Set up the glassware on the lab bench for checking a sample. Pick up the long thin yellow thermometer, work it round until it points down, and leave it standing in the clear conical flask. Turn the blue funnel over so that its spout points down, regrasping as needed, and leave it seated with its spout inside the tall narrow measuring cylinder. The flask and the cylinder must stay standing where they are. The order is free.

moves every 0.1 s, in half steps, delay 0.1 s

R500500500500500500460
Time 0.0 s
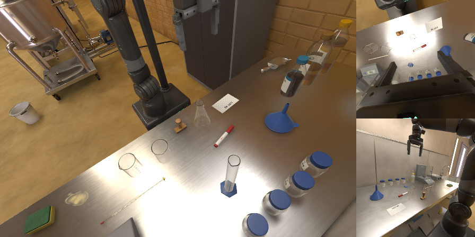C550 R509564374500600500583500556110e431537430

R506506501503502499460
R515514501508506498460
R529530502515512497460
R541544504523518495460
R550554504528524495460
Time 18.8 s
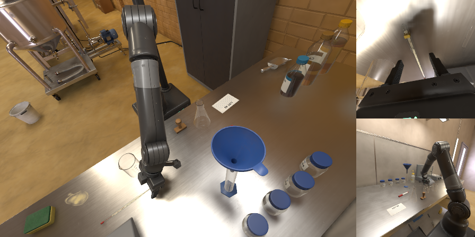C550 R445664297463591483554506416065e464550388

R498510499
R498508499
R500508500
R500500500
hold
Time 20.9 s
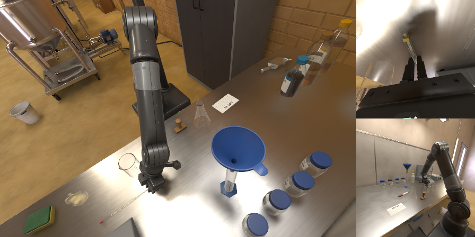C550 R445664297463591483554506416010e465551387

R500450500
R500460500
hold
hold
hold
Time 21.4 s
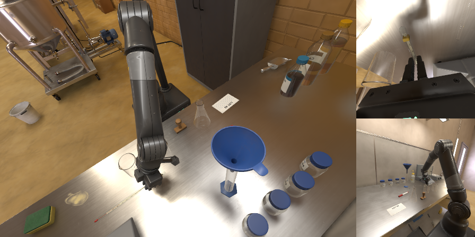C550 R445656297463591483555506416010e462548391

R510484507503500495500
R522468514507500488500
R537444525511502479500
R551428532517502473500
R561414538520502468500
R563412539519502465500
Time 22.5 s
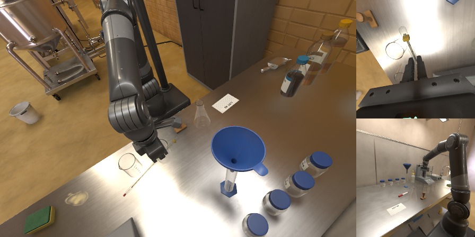C550 R469621313507599508555503416010e447541404

R564410553519496465500
R562412561519494465500
R559416566519492465500
R555416575521492466500
R552420581521490466500
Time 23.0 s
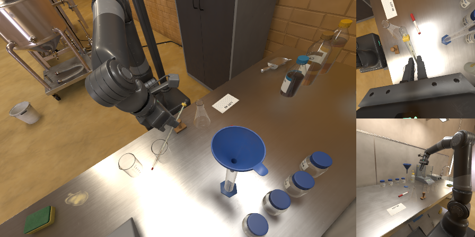C550 R485598328536590525558499419010e441539411

R546422587523492467500
R543424589524492468500
R541426593526494469500
R537428595528494470500
R532436597528496470500
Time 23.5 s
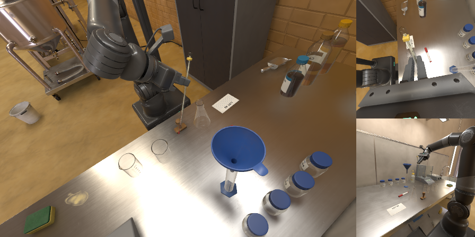C550 R497578350557569544563497423010e434537420

R529448593529496472500
R524476581524496477500
R518506562519498481500
R510522535513500489500
R504524514
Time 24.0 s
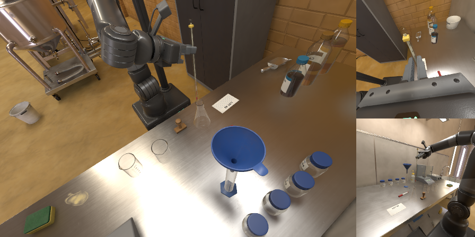C550 R504569373568543559565499424010e426537431

R501514503
hold
hold
R497510501
R497522501
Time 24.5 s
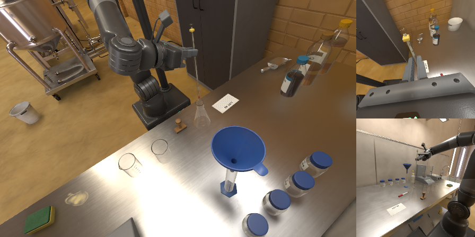C550 R504572374569541560565500424010e425537431

R497536501
R498548499498500499500
R498558499
R500564500500500500500
R499564502
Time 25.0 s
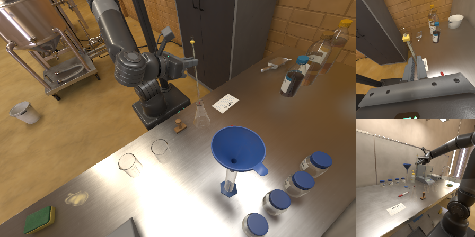C550 R504582374569541560565499424010e426537430

R500564500
R500564500
R500564500
R499562502
R499558502
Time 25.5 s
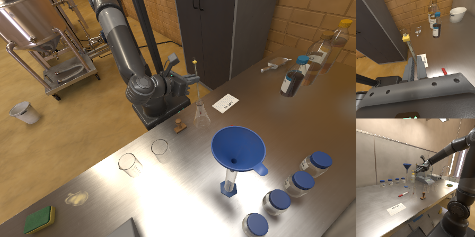C550 R504600374569540560565500424010e430537426

R500550500
R500538500
R500528500
R500516500
R500508500
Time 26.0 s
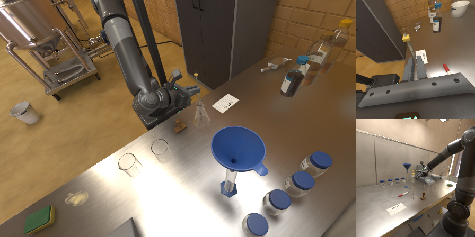C550 R504612374569540560565500424010e434537421

hold
hold
hold
R500498500500500500532
hold
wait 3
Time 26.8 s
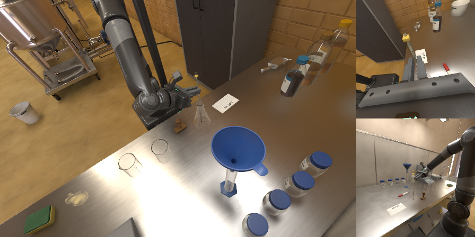C550 R504613374569540560565500424010e435537421

hold
hold
hold
hold
hold
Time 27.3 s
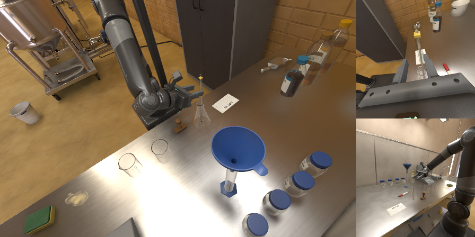C550 R504613374569540560565500424042e435537421

R496498495
R488492489
R473484478
R458476464
R449470456
R446468453
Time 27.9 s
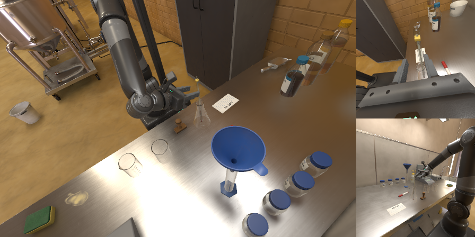C550 R499610370569540560565499424042e435537420

R449470456
R457474463
R469482474
R480488482
R488492489
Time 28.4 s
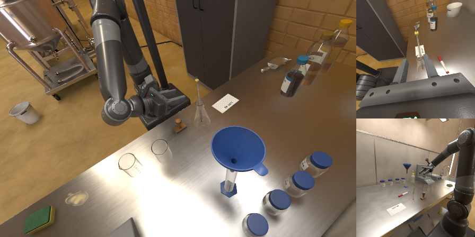C550 R486603359569541560565500424042e436538416

hold
hold
hold
hold
hold
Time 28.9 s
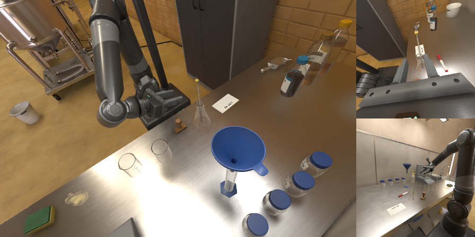C550 R485602358569540560565500424042e436538415

hold
hold
hold
hold
hold
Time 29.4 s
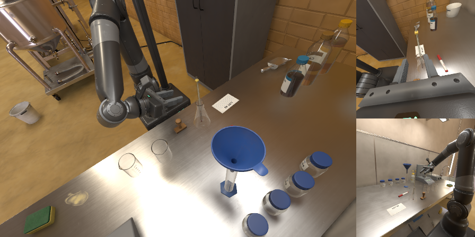C550 R485602358569540560565500424042e436538415

done
